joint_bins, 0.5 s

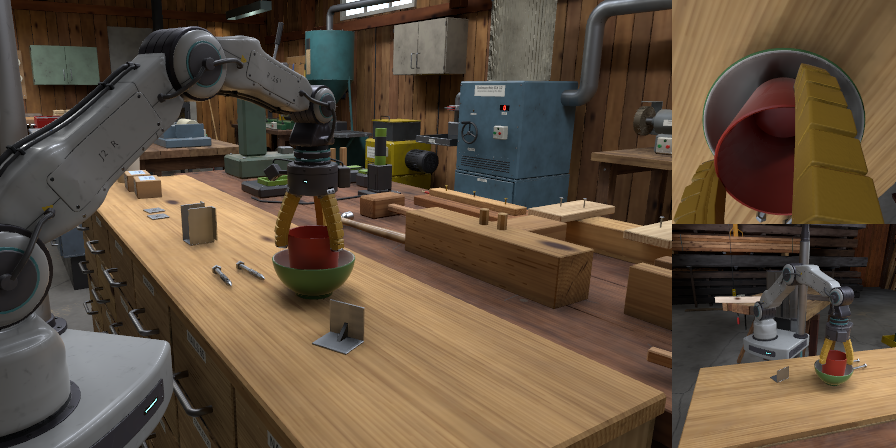R joints -66 46 64 70 66, 272 484 93, 0 0 -100, 0 -100 0, 88. Torso joints 494. Camera 541 -433 366, -23 94 -24, 97 24 0

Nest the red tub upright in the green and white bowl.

128 128 128 129 128 255 128
